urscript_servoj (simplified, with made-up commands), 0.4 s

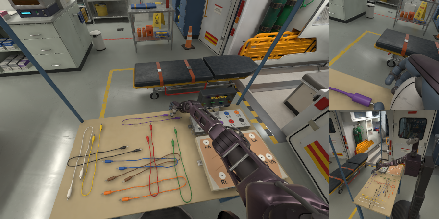R joints 45 19 -45 46 65 -34 13, 642 -102 877, 2 50 -87, 100 -2 0, 19, tips 14 18 91, 14 61 92, 6 37 62, -8 34 55, -18 32 50. Torso joints 791. Base. Head -7 49. Camera 129 -11 1508, 65 -8 -76, -12 -99 0
servoj([0.7838, 0.3315, -0.7840, 0.7995, 1.1387, -0.5906, 0.2215])
rq_move(196)
set_thumb([0.014, 0.018, 0.091])
set_index([0.014, 0.061, 0.092])
set_middle([0.006, 0.037, 0.062])
set_ring([-0.008, 0.034, 0.055])
set_little([-0.018, 0.032, 0.050])
set_torso([0.791])
set_base([0.000, 0.000, 0.0000])
set_head([-0.1186, 0.8613])

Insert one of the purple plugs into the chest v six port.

servoj([0.7891, 0.3077, -0.7836, 0.7623, 1.1578, -0.5813, 0.1807])
rq_move(201)
set_thumb([0.014, 0.020, 0.091])
set_index([0.014, 0.059, 0.092])
set_base([0.000, 0.000, 0.0001])
